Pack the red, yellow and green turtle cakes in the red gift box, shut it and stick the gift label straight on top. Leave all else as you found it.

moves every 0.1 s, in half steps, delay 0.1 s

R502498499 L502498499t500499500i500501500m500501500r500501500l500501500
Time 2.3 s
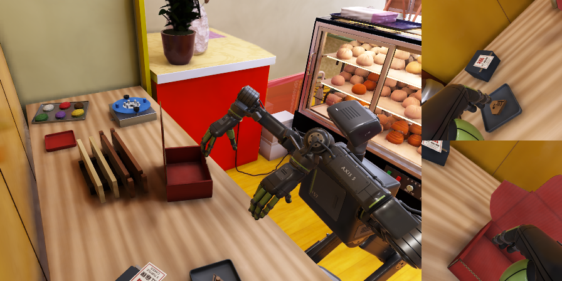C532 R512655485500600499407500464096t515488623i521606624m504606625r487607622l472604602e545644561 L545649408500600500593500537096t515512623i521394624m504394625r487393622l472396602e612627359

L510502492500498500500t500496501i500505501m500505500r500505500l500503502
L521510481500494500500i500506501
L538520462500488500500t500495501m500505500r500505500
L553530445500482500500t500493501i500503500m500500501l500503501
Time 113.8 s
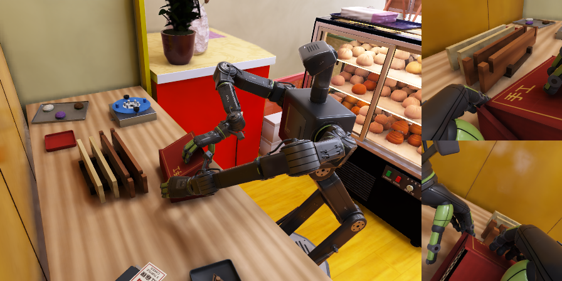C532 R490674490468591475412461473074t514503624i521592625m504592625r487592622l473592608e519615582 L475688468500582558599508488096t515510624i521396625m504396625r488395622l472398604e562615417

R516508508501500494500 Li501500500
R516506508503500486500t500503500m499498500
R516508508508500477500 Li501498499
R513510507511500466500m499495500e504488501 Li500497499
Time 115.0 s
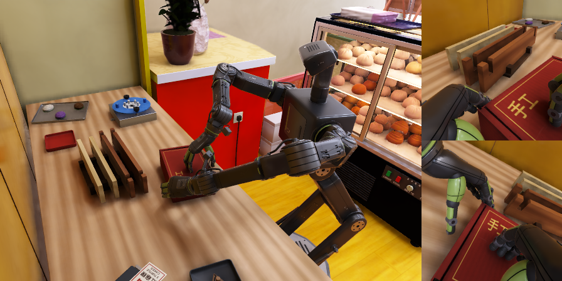C532 R494679491512599489405508470073t515503624i521592625m504590624r488591621l473592608e518616581 L476688469500582557599508488096t515510624i521399626m504396625r488395622l472398604e562615417

Rm500498503 Li500495498
Rm500499503
R507508504 L500488498500498502500i500498499
R511494505m500500503 L498474493499496506500
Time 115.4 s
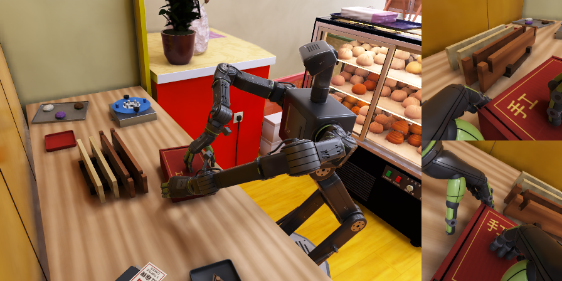C532 R494679491511599489405507470073t515502624i521592625m504589625r487592621l473592608e518616581 L476688469500582557599508488096t515510624i521398625m504396625r488395622l472398604e562615417

R511478505m500500502 L497456489497492512500
R511460505m500499501e507478504 L497444487494488515500
R509450504m500502499e509472504 L502450484493486519500
R509454506m500502498 L506464483492484523500
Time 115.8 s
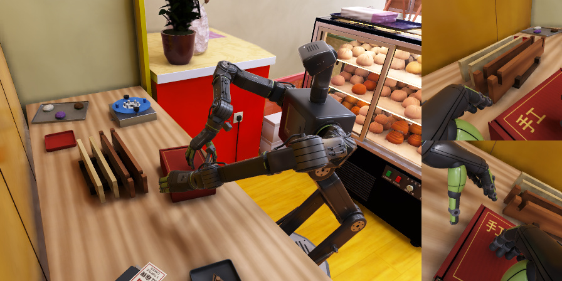C532 R496674492513599490405510470074t515502624i521592625m504590627r487592621l473592608e519613581 L474679465489583555598517495096t515510624i521400626m504396625r488395622l472398604e567610416

R505470503 L511478482493480527500
R501486502 L511486480493480527500
L513490481491480527500
L512490485491480527500
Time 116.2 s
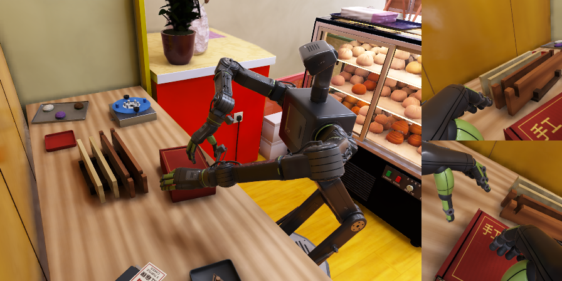C532 R497669492514599490405510470075t515502624i521592625m504592625r487592621l473592608e520610582 L475674460465581547593536507096t515510624i521400626m504396625r488395622l472398604e575612409

L512488485493482527500e529552466
L513488483493482527500e527564468
L513490483491480527500e523558473
L512490485492480525500
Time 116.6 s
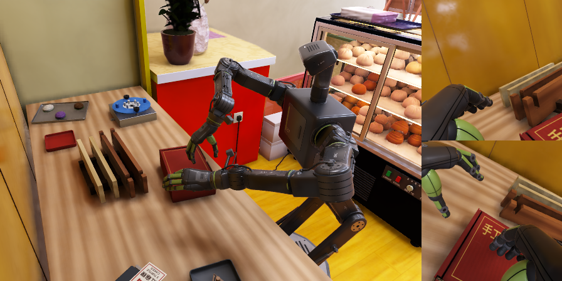C532 R497669492514598490405510470075t515502624i521592625m504592625r487592621l473592608e520610582 L477672456443574535582554517096t515510624i521400626m504396625r488395622l472398604e581622402

L509492488495484521500
L506492491496488516500
L505494497498494510500
hold
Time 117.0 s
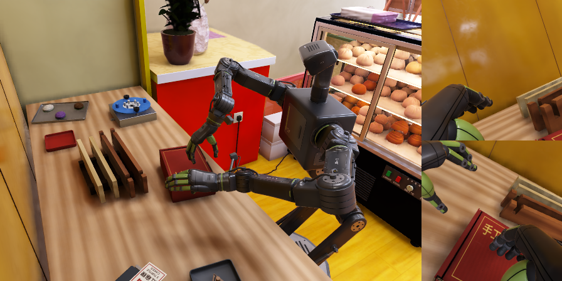C532 R497669492514599490405510470075t515502624i521592625m504592625r487592621l473592608e520610582 L478670452430567525571566523096t515510624i521400626m504396625r488395622l472398604e584630399

hold
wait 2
Lt500501500i501496499m501500500r500511501l500501501
Li502495498m501499500r500542493l502523506
Lt500501499i503495498m502498500r501559470l506553495
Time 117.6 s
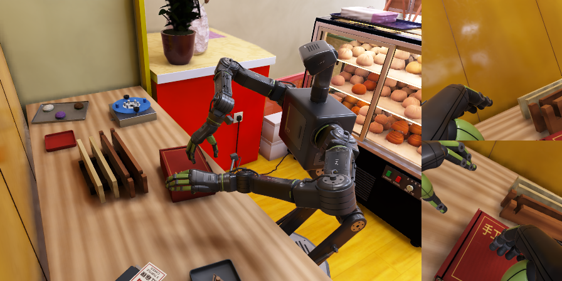C532 R497669492514599490405510470075t515502624i521592625m504592625r487592621l473592608e520610582 L478671452429566525571567523096t515511624i521399626m504396625r488397622l472398604e584630399

Lt500501500r503549448l507560468
Lr502523454l504536452
Lr500505475l500510465
Lr500500496l499499484
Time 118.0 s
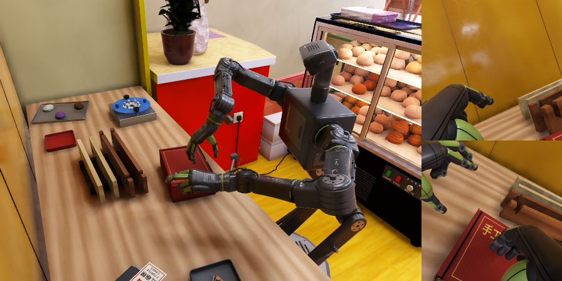C532 R497669492514599490405510470075t515502624i521592625m504592625r487592621l473592608e520610582 L478671452429566525571567523096t515512623i523398626m506394625r490460574l479463577e584630399

Lr500500498l501500496
Ll501500498
R497498503500496502500t500512500i500487500m500488500r500488500l500488501 L501498494498496501500t500484501i500509500m500513500r500500497l501499498
R486496505501488502500 L501500482497490503500
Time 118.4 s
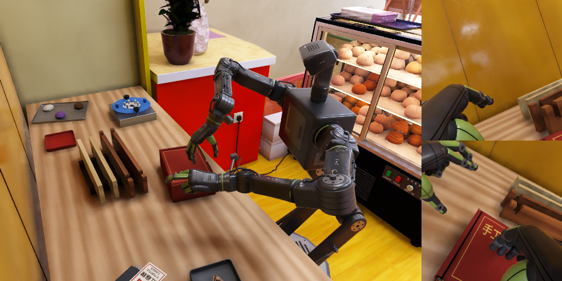C532 R497669492514599490405510470075t515502624i521592625m504592625r487592621l473592608e520610582 L478671452429566525571567523096t515512623i523398626m506394625r490460568l479461561e584630399

R473492508501480502500t500512500i500488500m500488500r500488500l500488500 L500504467495484505500t500486500i500509499m500512500e508518494
R462490511501472502500t500510500i500490500m500489500r500489500l499497500 L500506452492478506500t500488500i500508499m500512500
R453490513503466503500t500508500i500495500m500495500r500495500l500496500 L498508444490474506500t500485500i500511500m500512500
R451488512503464505500t500502500i500495500m500495500r500495500l500496500 L496506441490474506500t500486500i500512500m500512500
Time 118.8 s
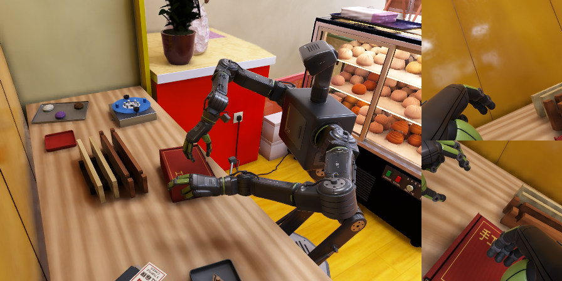C532 R491668493513599493410509457046t515516624i521577625m504577625r487578622l473578609e519613584 L478672444425565514566570528070t515494624i523410625m506409625r490460566l479461560e585633398

R451488512501462504500t500503500 L498508442488474505500t500489500i500512500m501512500
R451490514501462504500t500507499i500495500m500497500 L499508440488472505500t500491500i500512500m501512500e488506505
R451488514503462505500t500502500i500499500m500499500r500499500 L496506441488472505500t500492500i500512500m500512500e486500505
R453488513502462507500i500501500 L496506441489472503500t500497499i500502499m500502499
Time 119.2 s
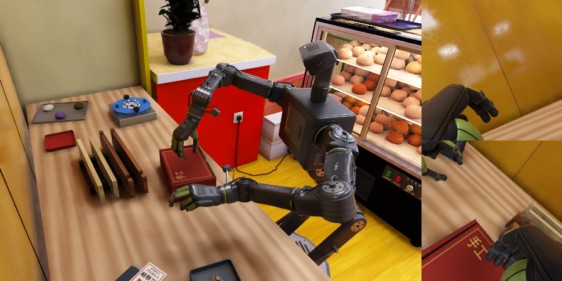C532 R480666496512599498425508434035t515522624i521571625m504572625r487573621l473575609e518618586 L476674430422562494556575535039t515479624i523425625m507425625r490460566l479461560e585635398

R453488513500462506500i500502500 L496508441489472503500t501482495i499509498m499508497r500499498l500500498
R453490513501462504500t500499500 L496510441489472503500t500498500i500503500m500502500r500499500l500501500
R451488512500462506500 L495508439487474503500t501485496i499510498m500510498r500500498l500500499
R451488512500462506500 L495506439487474503500t499507503i501499501m500500502r500500501l500500501
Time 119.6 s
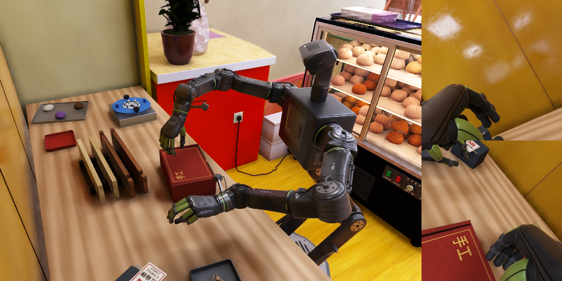C532 R469664499508600503446507416035t515522624i521572625m504572625r487573621l473575609e516623583 L475676416424558472546579539017t516466622i523435624m506434624r490460565l478461559e582637399

R453488515500464506500 L496508441487472503500t501492498i500504499m500504499r500500499l501500499
R453490513499464506500 L496508441487472501500t499509503i501496502m500496502r500500501l501500501
R458490512499468506500 L494508443487474501500
R470492511499476504500 L493506447487474501500t499508502l500500501e462500519
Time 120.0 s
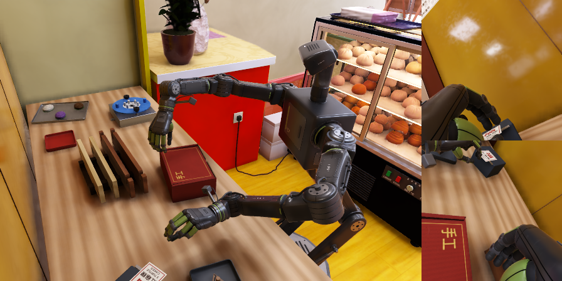C532 R458662501504600504471505405035t515522624i521572625m504572625r487573621l473575609e516626572 L474678401430554452537584540013t516464623i523437624m506437624r490460565l479461559e578640401

R485494509499484504500 L493506453488472499500i500499500
R498498508 L493504463488472499500
L493510471488476497500
L490508481490482498500
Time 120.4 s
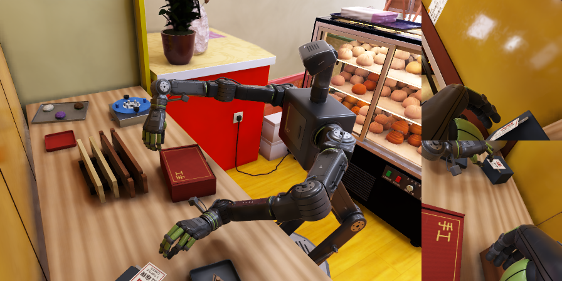C532 R453661502501600503483503401035t515522624i521572625m504572625r487573621l473574609e518626560 L473680389442549435529587539023t515472625i524434626m506434625r490460566l479461559e571641406

L495506488496490499500
L499502496498496500500
hold
hold
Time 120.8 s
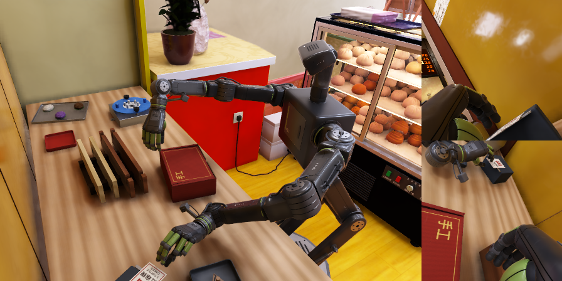C532 R453661502501600503483504402035t515522624i521572625m504572625r487573621l473574609e518626560 L471682386449547428527588538024t515472625i523434626m506434625r490460566l479461559e566644408

hold
hold
L501496504
hold
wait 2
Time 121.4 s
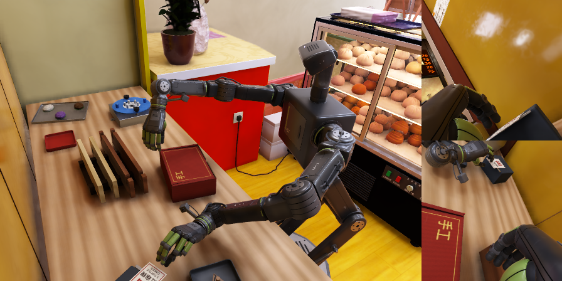C532 R453661502501600503483504402035t515522624i521572625m504572625r487573621l473575609e518626560 L471682386449547428527588538024t515472625i523434626m506434625r490460566l479461559e566644409

L496496493
L488498482
L483498479
L483498477
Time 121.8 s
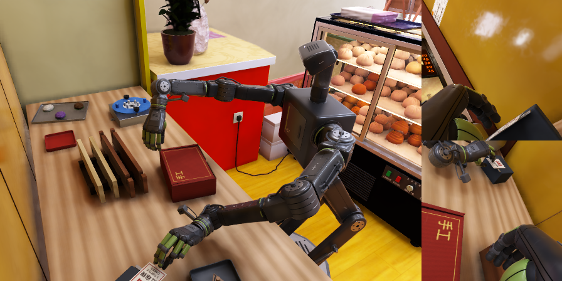C532 R453661502501600503483504402035t515522624i521572625m504572625r487573621l473574609e518626560 L469682383449547428527588538024t515472625i523434626m506434625r490460566l479461559e566644409

L485498478
L486498482t500494500i500505500m500505500e487504511
L494496492e487500509
Lt500494500i500506500m500506500
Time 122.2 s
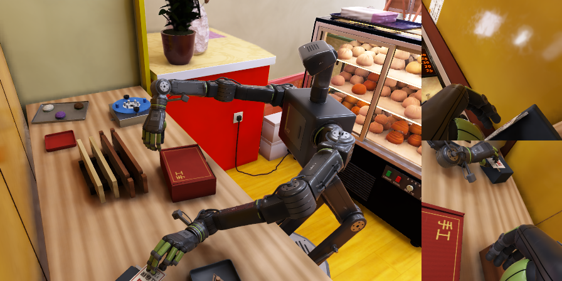C532 R453661502501600504483504402035t515522624i521572625m504572625r487573621l473574609e518626560 L465683378449547428527588538019t515470625i524436626m506436626r490460566l479461559e564645411

R507496504500500500500 L503492503t500495500i500506500m500506500
L503494503t500495500i500506500m500506500
R505498503 L503494505t500495500i500506500m500506500
L505494505t500495500i500506500m500506500
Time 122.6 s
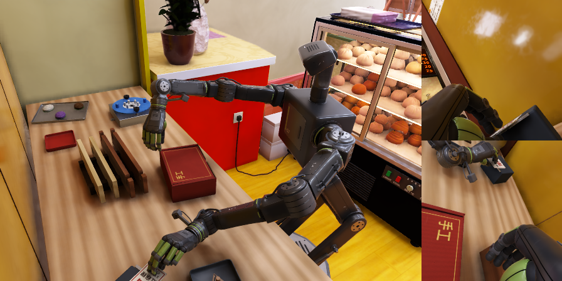C532 R453661502501600504483504402035t515522624i521572625m504572625r487573621l473574609e518626559 L466682378449547428527588538005t515463625i524444626m506443626r490460566l479461559e564645411

Lt500495500i500505500m500505500
L503494503t500495498i499503498m500503498
L503494503t501489496i499505497m500505497r500500498l500500498
L503494503t501485493i498507496m499507495r500500497l501500497
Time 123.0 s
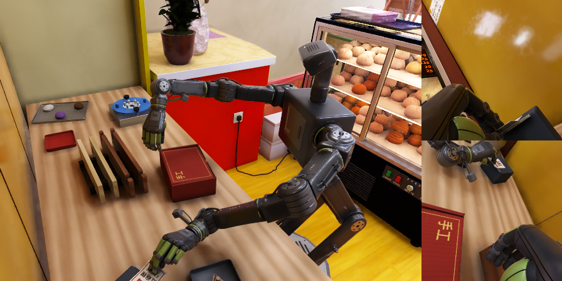C532 R453661502501600504483504402035t515522624i521572625m504572625r487573621l473574609e519626558 L466682379449547428527588538000t515461625i524447626m506447626r490460566l479461559e564644410

L503488503t501486495m499507496
L501480502i498508497m499508496r500500497l501499497
L501472502r500500497
R509498506 L501468502l500500498
